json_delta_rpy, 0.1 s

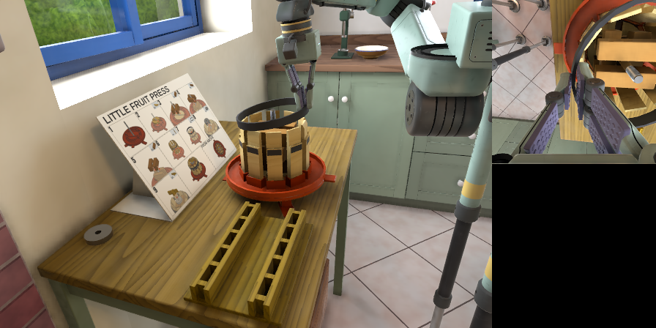R 495 -44 1013, -12 -1 -99, 99 0 -12, 6. Base. Camera 329 721 1259, 35 -82 -46, -93 -36 -7

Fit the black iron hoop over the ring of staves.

{"arm": {"position": {"x": 0.1, "y": -0.2, "z": -4.9}, "grip": 0.00}}
